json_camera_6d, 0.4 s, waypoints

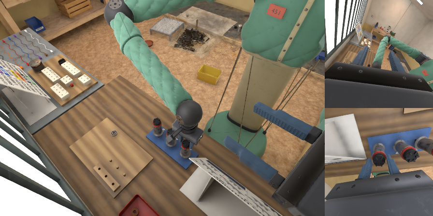R 100 144 821, 5 61 79, -79 -46 41, 41. L 125 28 288, -65 -52 56, 70 -70 16, 60. Base. Camera 888, -5 -61 -79
{"right": {"position": [0.100, 0.144, 0.821], "rotation": [-0.612, 0.645, -0.457, -0.789, -0.460, 0.406], "gripper": 0.041}, "left": {"position": [0.125, 0.028, 0.288], "rotation": [-0.308, -0.496, -0.812, 0.697, -0.698, 0.163], "gripper": 0.060}, "base": [0.000, 0.000, 0.000]}

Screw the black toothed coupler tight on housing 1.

{"right": {"position": [0.100, 0.144, 0.821], "rotation": [-0.512, 0.696, -0.503, -0.857, -0.378, 0.349], "gripper": 0.001}, "left": {"position": [0.125, 0.028, 0.288], "rotation": [-0.308, -0.496, -0.811, 0.697, -0.698, 0.163], "gripper": 0.060}, "base": [0.000, 0.000, 0.000]}
